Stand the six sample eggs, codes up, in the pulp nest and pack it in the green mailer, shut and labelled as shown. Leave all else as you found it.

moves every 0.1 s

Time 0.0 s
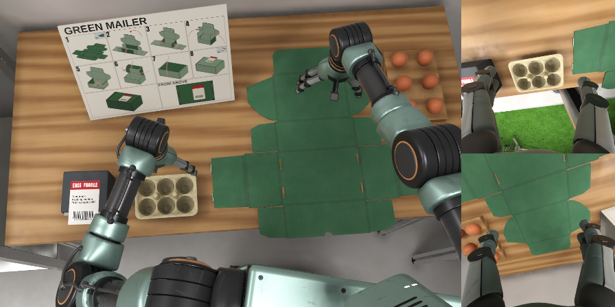C573 R563784375500600499401500516126t500425646i512574647m488574647e583695304 L460795328500600500599500484126t500575645i512426647m488426647e436738252

R501498497 L501499499
hold
R501499498500502500500
R502499498500504501500
R502499498500506502500
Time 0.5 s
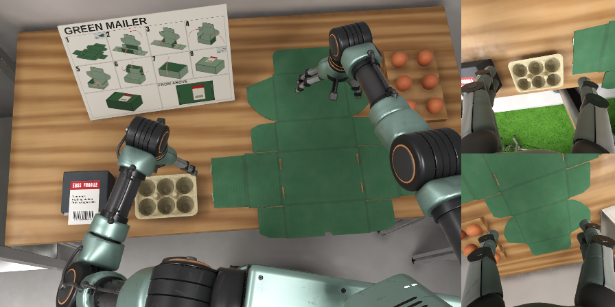C573 R563785375500600499402500518126t500425646i512574647m488574647e583697304 L460795328500600500599500484126t500575645i512426647m488426647e436739252

R503498500501509502500
R502499500501512502500
R502498500500514503500
R503498501500517504500e504513497
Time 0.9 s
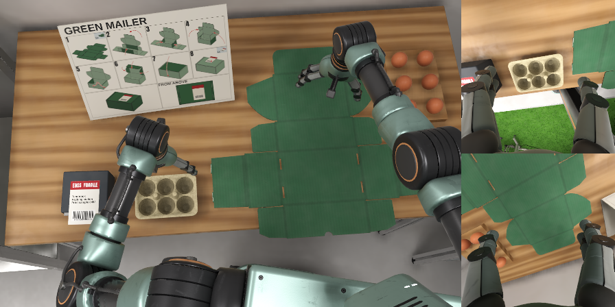C573 R563784376497600500406497534126t500425646i512574647m488574647e584697304 L460795328500600500599500484126t500575645i512426647m488426647e436739252

R504499501500519505500
R504499500499521505500e505515496
R505498501499523505500e505517495
R506499500499525505500e505519496
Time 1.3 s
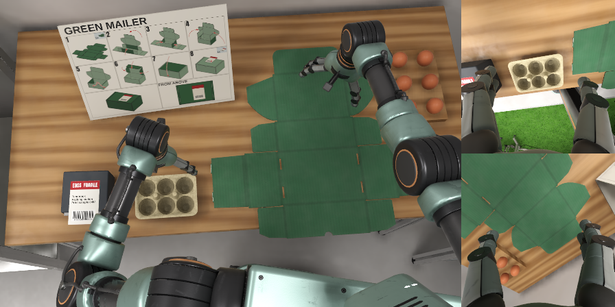C573 R564785378490599501420491560126t500425646i512574647m488574647e586703302 L460795328500600500599500484126t500575645i512426647m488426647e436739252

R506498501498527506500e506514494
R506498500497528507500e507514494
R508497500497530507500e507516494
R509497499497531507500
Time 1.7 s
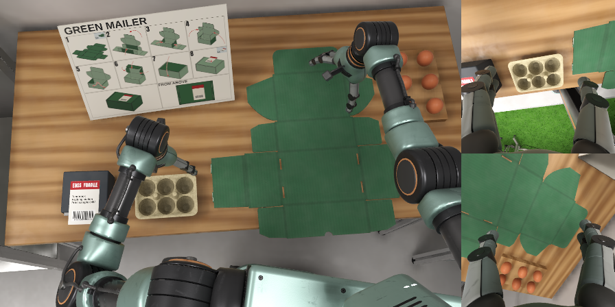C573 R567784379482598503452488587126t500425646i512574647m488574647e589711300 L460795328500600500599500484126t500575645i512426647m488426647e436739252

R509497498496531507500
R510496497495532508500
R512495497494533508500
R512495495494534509500
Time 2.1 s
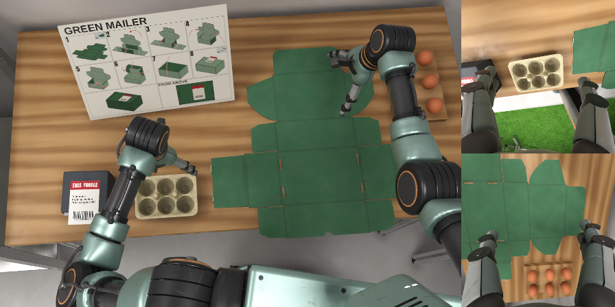C573 R570783379474596507497492600126t500425646i512574647m488574647e592719296 L460795328500600500599500484126t500575645i512426647m488426647e436739252

R512494494493534509500
R513494492492533509500
R513493491492532509500
R513493489492532509500
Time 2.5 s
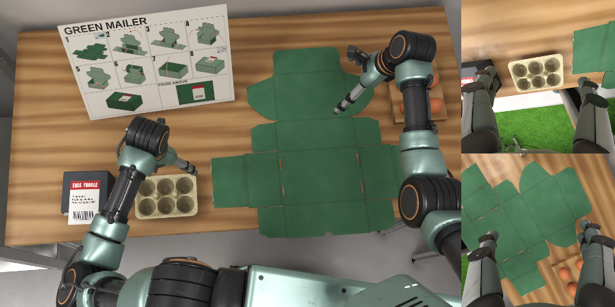C573 R574781377467594511538503592126t500425646i512574647m488574647e595727290 L460795328500600500599500484126t500575645i512426647m488426647e436739252

R512493488492530509500
R512492487491531509500
R512491486491529509500
R511490485491528509500
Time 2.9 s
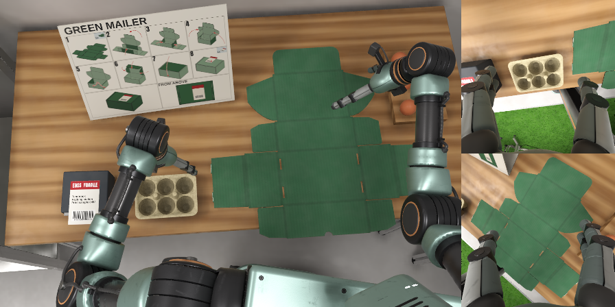C573 R579778372460590516576522562126t500425646i512574647m488574647e597734283 L460795328500600500599500484126t500575645i512426647m488426647e436739252

R511491484491526509500
R510491482490526509500
R509490482491524509500
R508490481491522508500
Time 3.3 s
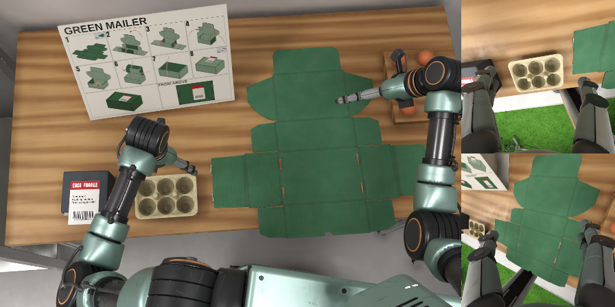C573 R583774366456587521588539526126t500425646i512574647m488574647e600740276 L460795328500600500599500484126t500575645i512426647m488426647e436739252

R507490482491520508500
R506491482491519507500
R505491482492518507500
R504492482493516506500
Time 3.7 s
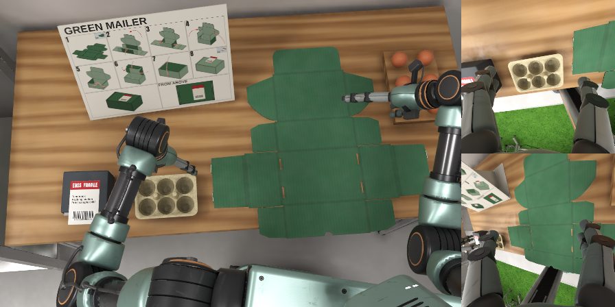C573 R585770359453585523587549496126t500425646i512574647m488574647e602745270 L460795328500600500599500484126t500575645i512426647m488426647e436739252

R504492483493514506500
R504492484493512505500
R503493486494511505500
R502494487495510504500
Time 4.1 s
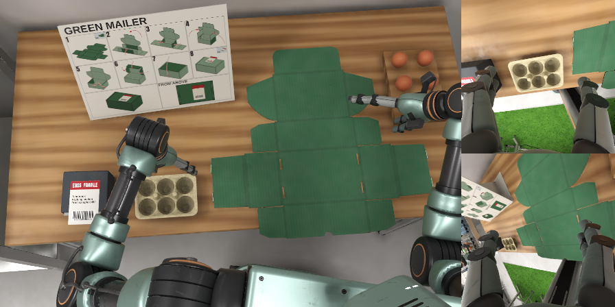C573 R587767352451584524580554475126t500425646i512574647m488574647e604747265 L460795328500600500599500484126t500575645i512426647m488426647e436739252

R502495489496508503500
R502495490497506502500
R501496492497505502500
R501497494498504502500
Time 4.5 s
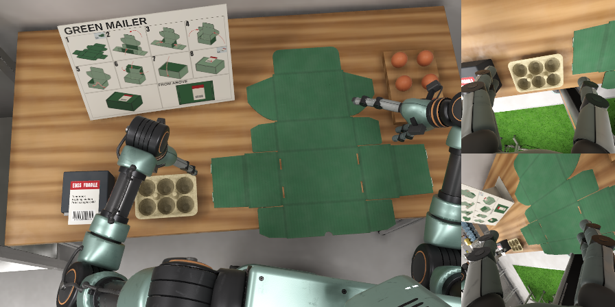C573 R587766349450583525575555465126t500425646i512574647m488574647e605749262 L460795328500600500599500484126t500575645i512426647m488426647e436739252

hold
R501499498
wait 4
R501498498
hold
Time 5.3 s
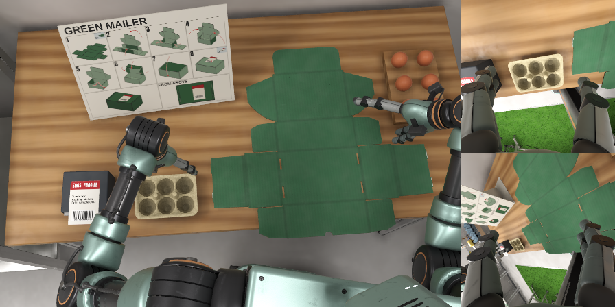C573 R587765348450583525574556463126t500425646i512574647m488574647e605749261 L460795328500600500599500484126t500575645i512426647m488426647e436739252

R501499498
hold
hold
Rt500504500i500496500m500496500 L519493511502495498500t500496500i500504500m500504500
R501502499t500512500i500488500m500488500 L537488523504491495500t500495500i500505500m500505500
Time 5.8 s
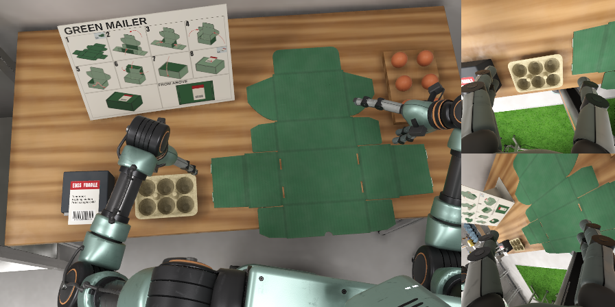C573 R587765348450583525574556463126t500426646i512573647m488573647e605749261 L462794330501600501599499487126t500574646i512427647m488427647e438740253

R501519499 L547485530505489494500t500495500i500505500m500505500
R502534499t500510499i500490499m500490499 L547485530505488494500t500496500i500504500m500504500
R501528498t500507499i500490499m500490499 L548485530505488494500t500496500i500505500m500505500
R501510498500500500500t500506500i500489500m500489500 L547485529504489493500i500504500m500504500
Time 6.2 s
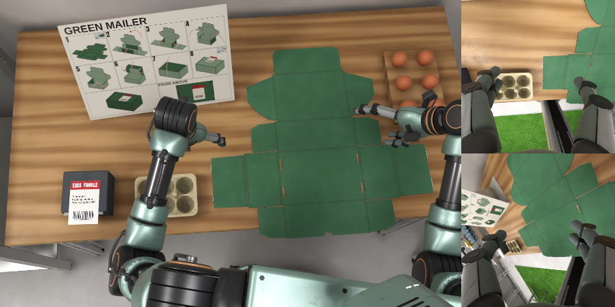C573 R587775348450583525574556463101t500440645i512558647m488558647e605750258 L482789343509599508599490503117t500568646i512434647m488434647e458749263

Rt500506500i500488500m500488500 L545486528504489493500t500497500i500504500m500504500
Rt500506500i500487500m500487500 L544486528504489493500t500497500i500504500m500504500
Rt500508500i500488500m500488500 L545486529504489492500t500497500i500504500m500504500
Rt500508500i500488500m500488500 L545485529504489492500t500497500i500504500m500504500
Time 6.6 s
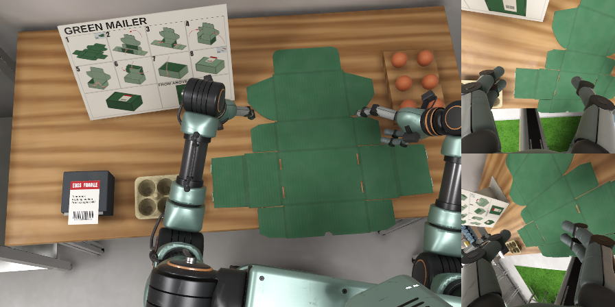C573 R587775348450583525574556463082t500446645i512545646m488545646e605750258 L498784354517598514597481516109t500564646i512438647m488438647e477751272

Rt500509500i500488500m500488500 L546485530503489491500t500497500i500504500m500504500
Rt500509500i500488500m500488500 L546486529503490491500t500497500i500504500m500504500
Rt500509500i500488500m500488500 L545486529503491490500t500497500i500504500m500504500
Rt500510500i500490500m500490500 L545486529503491490500t500497500i500504500m500504500
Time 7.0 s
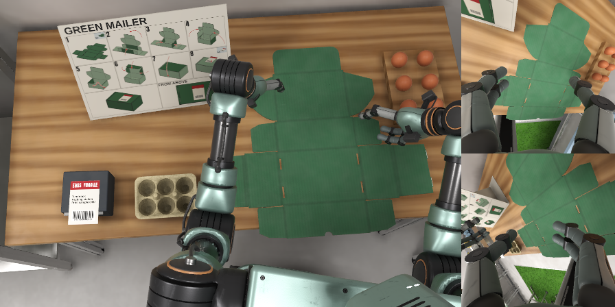C573 R588775348450583525574556463054t500458646i512530647m488530647e605750258 L520778368527594522589467530100t500560646i512444647m488444647e492748281

Rt500512500i500495500m500495500 L545485529503491489500t500497500i500504500m500504500
Rt500512500i500497500m500497500 L545486529502492489500t500497500i500504500m500504500
Rt500512500 L544486529502492488500t500496500i500504500m500504500
Rt500505499i500493499m500493499 L544486529502493488500i500505500m500505500
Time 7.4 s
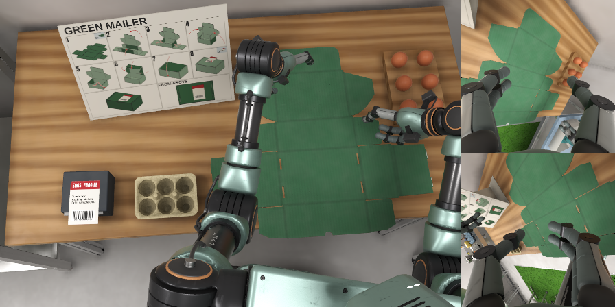C573 R588775348450583525574556463035t500472646i512524647m488524647e605750258 L540772382539588529578452540092t500556646i512448647m488448647e503742289

Rt500503500i500499500m500499500 L544486528502494487500t500496500i500505500m500505500
Rt500507498i500495499m500495499 L541486526501495488500t500496500i500505500m500505500
Rt500502500i500502500m500502500 L527491517501497492500t500496500i500505500m500505500
L510496506t500496500i500505500m500505500
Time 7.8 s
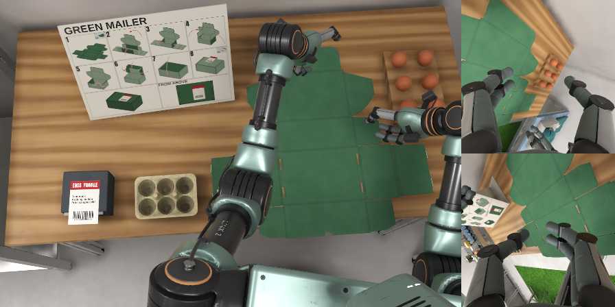C573 R588775348450583525574556463025t500478644i512520646m488520646e605750258 L556767392549581533567441544081t500552646i512454647m488454647e508735297

Rt500498501 Lt500496500i500505500m500505500
L498498498t500496500i500505500m500505500
Lt500496500i500505500m500505500
Lt500496500i500505500m500505500
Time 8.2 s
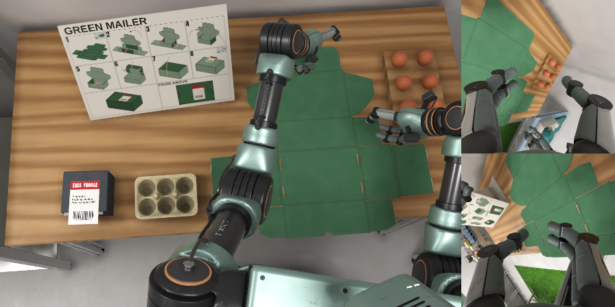C573 R588775347450583525574556463029t500476645i512522646m488522646e605750258 L556767392550580533567440544072t500548646i512459647m488459647e508735297

R499499500 L499499499t500496500i500505500m500505500
L499499498t500496500i500505500m500505500
Lt500496500i500505500m500505500
L499498498t500495500i500505500m500505500
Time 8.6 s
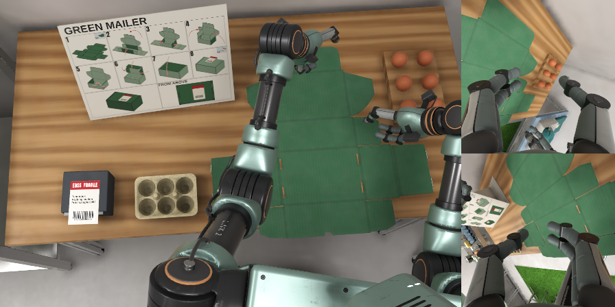C573 R587775348450583525574556463029t500476645i512523646m488523646e605750258 L556767392550580533567440544061t500543646i512465647m488465647e508735296

Lt500495500i500505500m500505500
Lt500495500i500505500m500505500
Lt500495500i500505500m500505500
Lt500495500i500505500m500505500
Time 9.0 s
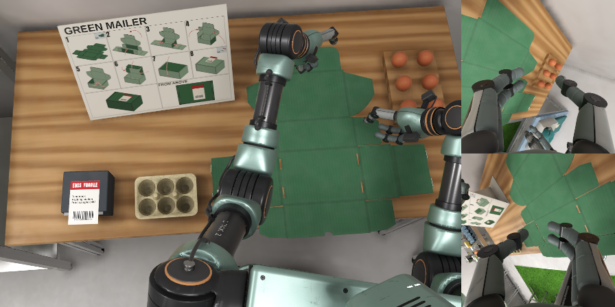C573 R587775348450583525574556463029t500476645i512523646m488523646e605750258 L556767392550580533567440544050t500537646i512470647m488470647e508735296

Lt500495500i500505500m500505500
Lt500494500i500505500m500505500 B499501498
Lt500494500i500505500m500505500 B494507490
Lt500494500i500505500m500505500 B486517476
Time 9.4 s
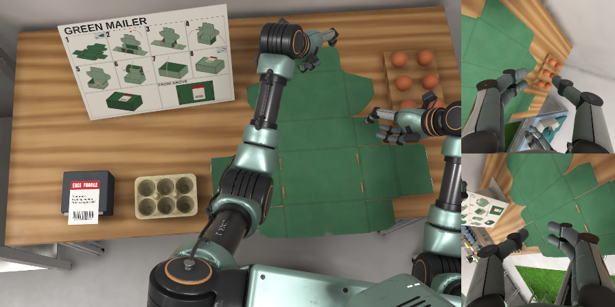C573 R588775347450583525574556462029t500476645i512523646m488523646e604750257 L557767392550580532568440543037t500530646i512476647m488476647e508735296

Lt500494500i500505500m500505500 B477527461
Lt500494500i500505500m500505500 B469536448
Lt500494500i500505500m500505500 B464544439
Lt500494500i500505500m500505500 B461549432
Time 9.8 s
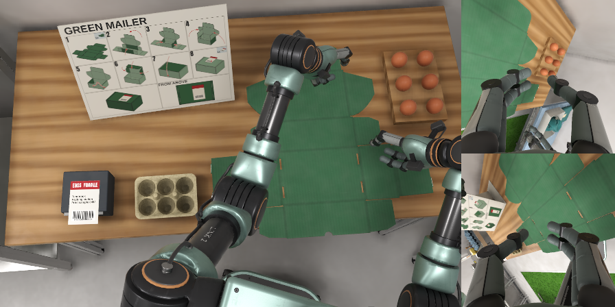C573 R589775330454583532568556452029t500476645i512523646m488523646e592751238 L565767379554580525573440533024t500523646i512482647m488482647e503735291

Lt500494500i500506500m500506500 B459551428
Lt500494500i500506500m500506500 B459552427
Lt500494500i500506500m500506500 B460551428
Lt500494500i500506500m500506500 B463547434
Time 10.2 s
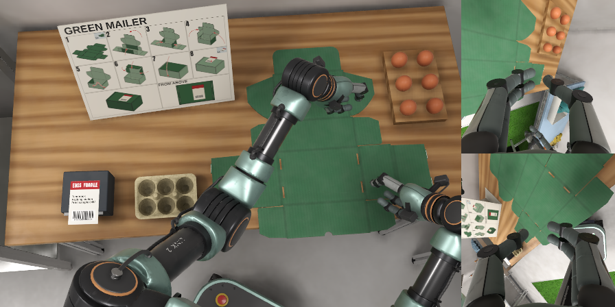C573 R586775305462583541556556439029t500476645i512523646m488523646e571750215 L572767358558580514578440518011t500516646i512488647m488489647e494735285

Lt500494500i500506500m500506500 B467540443
Lt500494500i500506500m500506500 B473533453
Lt500494500 B481523466
Lt500497499i500503499m500503499 B489513480
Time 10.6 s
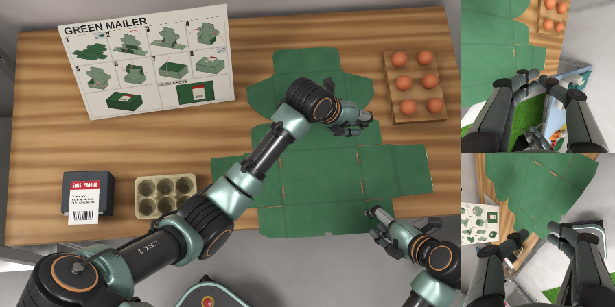C573 R581775289468583546548556432029t500476645i512523646m488523646e554750202 L574766343560580505580440506000t500509646i512495647m488495647e488735282

Lt500489495i500509496m500509496
Lt500484491i500513493m500513493
Lt500478487i500517491m500517491
Lt500486492i500511494m500511494
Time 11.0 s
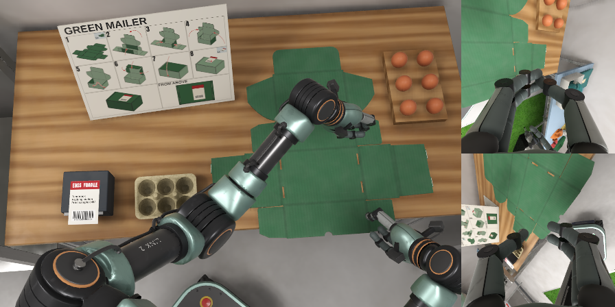C573 R582776289468583546547556431029t500476645i512523646m488523646e553750202 L576767343559580504580440506000t500503644i512499645m488499645e487735282

Lt500493497i500505498m500505498
Lt500501500i500499500m500499500
Lt500501500i500499500m500499500
Lt500501500
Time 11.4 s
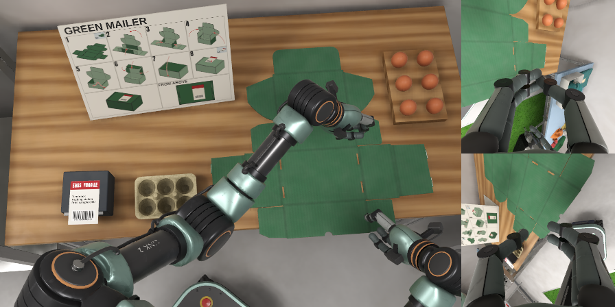C573 R581775288469583546547556431029t500476645i512523646m488523646e552750201 L575767342560580505580440506000t500505644i512497646m488497646e487735282

hold
hold
hold
R498501499 L498501499
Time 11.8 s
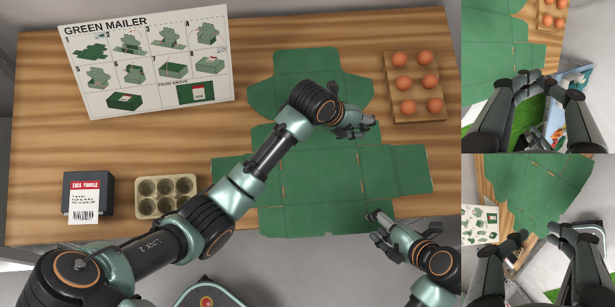C573 R581775288468583546547556431029t500476645i512523646m488523646e552750201 L576767342560580505580440506000t500506644i512497646m488497646e487735282

R498507499e501507501 L498507499e501507501
R499514499e501515501 L499514499t500499500e501514502
R500519499e502520501 L500519499e501520502
R500523500e501521501 L500523499e500521501
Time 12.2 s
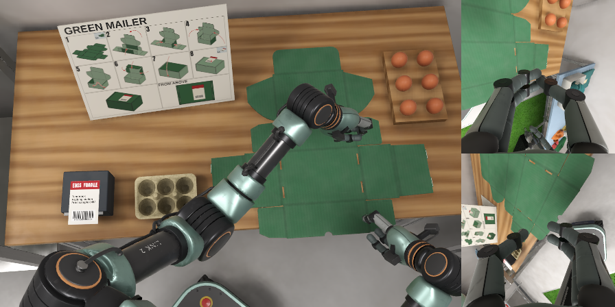C573 R581781288468583546547556431029t500476645i512523646m488523646e552756201 L575772342560580505580440506000t500505644i512497646m488497646e487740282

R499527500e500522500 L499527499e500522501
R499524499e500521500 L499524499i500501500m500501500e500521501
R499521499e501521501 L498520499e501520502
R499520499e501521501 L499520499e501520502
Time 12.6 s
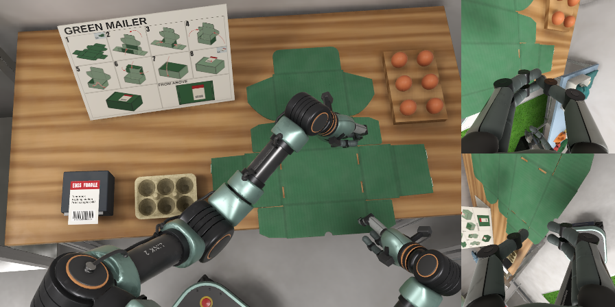C573 R581791288468583546547556431029t500476645i512523646m488523646e552765201 L575783342560580505580440506000t500505644i512497646m488497646e487750282

R499519499e501521502 L499519499e501520502
R499520499e501521502 L499520499e501521502
R499520500e501521502 L499520499e501521502
R499520500e501521501 L499521499e501520502
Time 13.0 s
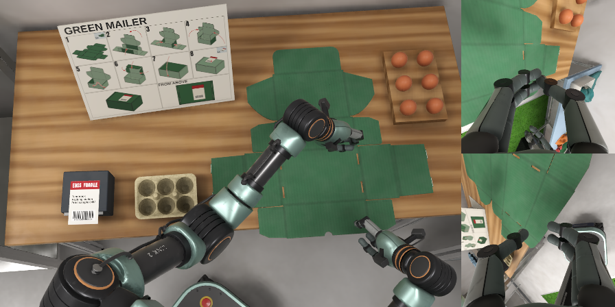C573 R581800288468583546547556431029t500476645i512523646m488523646e552774201 L575792342560580505580440506000t500505644i512497646m488497646e487759282

R500520499e501521501 L499520499e501520502
R500521499e501521501 L499520499t500498500e501520502
R499521499e501521501 L499520499e501520502
R499520499e501521501 L499520499e501520502
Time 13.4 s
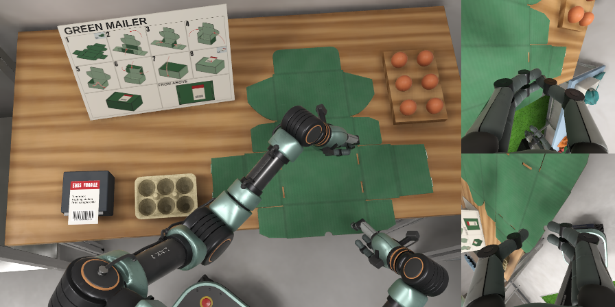C573 R581809288468583546547556431029t500476645i512523646m488523646e552783201 L575801342560580505580440506000t500505645i512497646m488497646e487768282

R499519499e501521501 L499520499t500499500e501520502
R499519499e501521502 L499519499e501520502
R499516500e502520503 L499516499e501519502
R499510500e502516503 L500510500e502515502
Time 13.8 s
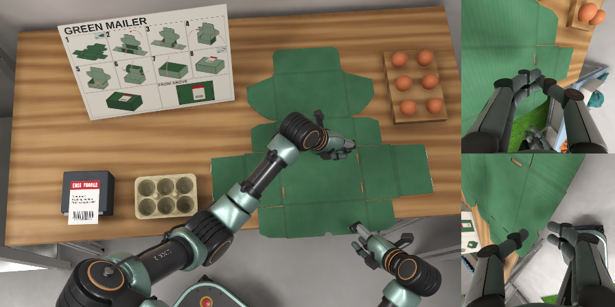C573 R581817288468583546547556431029t500476645i512523646m488523646e552792201 L575809342560580504580440506000t500505645i512497646m488497646e487776282

hold
R500500499
hold
hold
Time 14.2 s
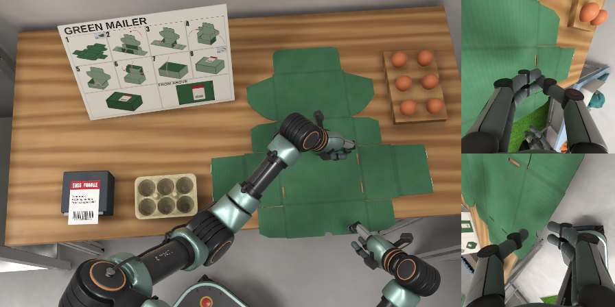C573 R581818288468583546547556431029t500476645i512523646m488523646e553794201 L575810342560580505580440506000t500505645i512497646m488497646e487778282

hold
hold
hold
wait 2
R502499501 L502519500
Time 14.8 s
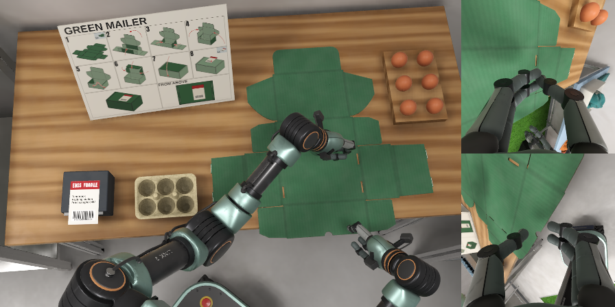C573 R581819288468583546547556431029t500476645i512523646m488523646e553794201 L576811342560580505580440506000t500505645i512497646m488497646e487778282

R504500502500501500500 L505536502
R504500501 L504531501
L502510501500500499500
L499500499
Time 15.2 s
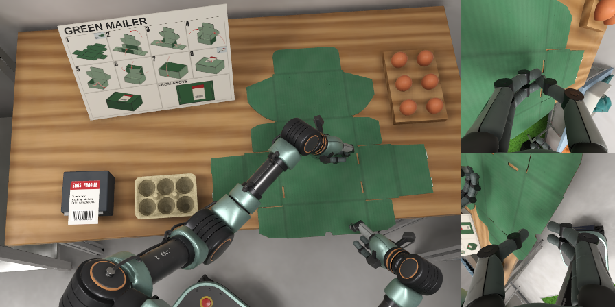C573 R583819289469583546546556431029t500476645i512523646m488523646e554793202 L577821343560580504580440506000t500505645i512497646m488497646e487778283

hold
hold
hold
hold
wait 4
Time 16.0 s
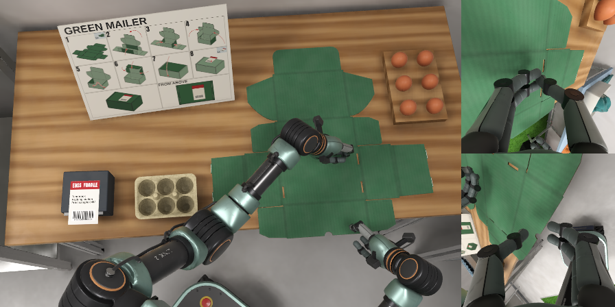C573 R583819289469583546546556431029t500476645i512523646m488523646e554793202 L577821343560580504580440506000t500505645i512497646m488497646e487778283

hold
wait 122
R499509501 L500512501
R499518503 L500525502
R499521504 L499528502
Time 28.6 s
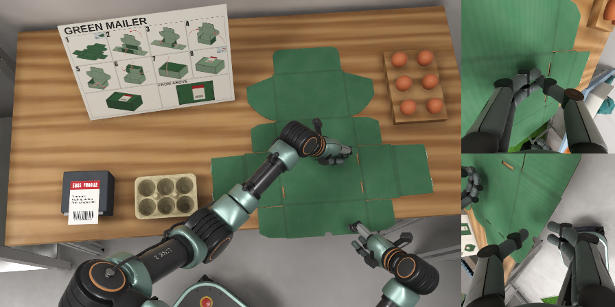C573 R583824289469583546546556431029t500476645i512523646m488523646e553794201 L577828344560580504580440506000t500505645i512497646m488497646e487778284

R499517504 L499522501
R499509505 L499512499
R499503507 L498508498t500499499
R500500509
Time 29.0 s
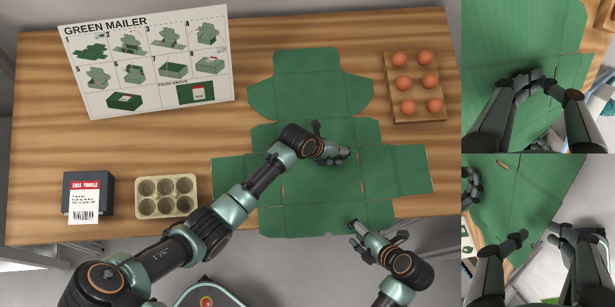C573 R582827292469583546546556431030t500476645i512524646m488523646e553793203 L577830344560580505579439505000t500507645i512499645m488499645e487777285

R500501509
R500500507 Lt500497499
R499499505 Lt500498499
R499496503502500501500
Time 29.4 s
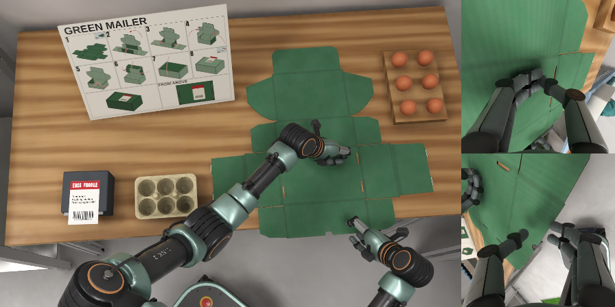C573 R582827293469583546546555430031t500476645i512527646m488523646e553793205 L577830344560580505580440505000t500507645i512499645m488500645e487777285

R500493503503500501500i500496500
R500490503504499502500i500493500
R500488503504499502500
R500486504505500503500i500490499
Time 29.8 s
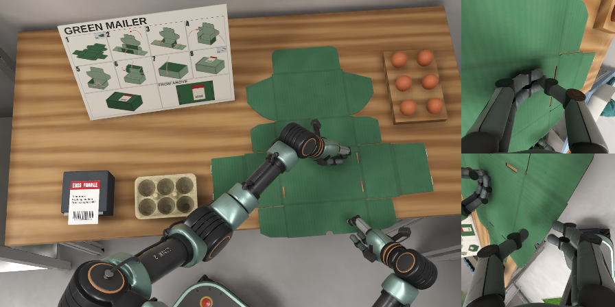C573 R583824293467581549545559433033t500476645i512530648m488523646e554793204 L577830345560580505580440505000t500507645i512500645m488500645e487777285

R500485505506500504500i500488498
R500483508506500503500i500486497 Lm500497501
R499481511505499502500i500484496
R498479513504499502500i500483496 Lt500498499i500498501
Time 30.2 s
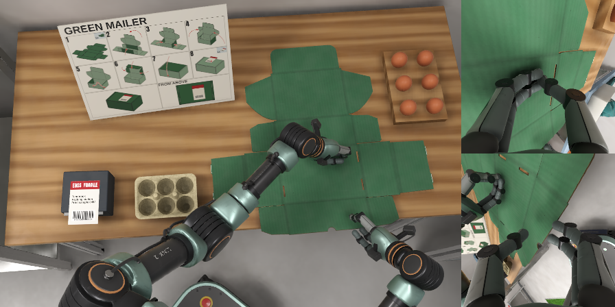C573 R583818296464576553542564436033t500476645i512530648m488523646e556792203 L577830345560580505580440505000t500507645i512500645m488500645e487777285

R497480514i500481495
R498486511503500501500i500481495
R498496505i500482495
R498507491500499499500
